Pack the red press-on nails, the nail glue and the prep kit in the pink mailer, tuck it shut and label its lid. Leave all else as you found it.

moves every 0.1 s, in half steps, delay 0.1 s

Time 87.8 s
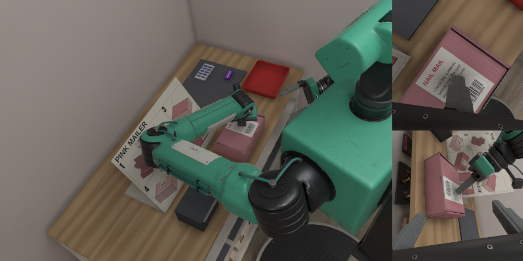C552 R546768481407529478468407518110e678710475 L504785477502594534600500494000e444700395

L504490496
L509478492
L530478481
L548492470
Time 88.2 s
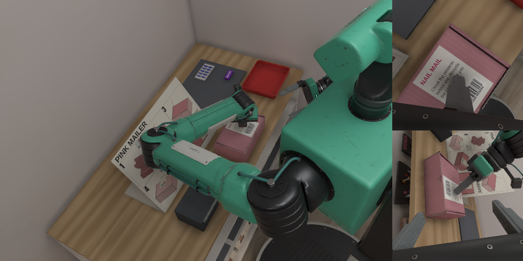C552 R545768481407528478468407518110e678710475 L505784477502594534600500494000e444699396

L541510475e513512509
L520520486e512510508
L505518494
L500510497
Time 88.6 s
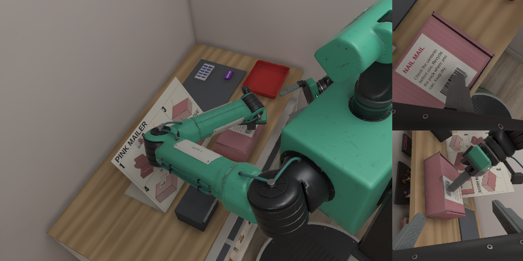C552 R546768481407528478468407518110e678710475 L513785473502594534600500494000e446701397

L500504497
hold
hold
L497478497
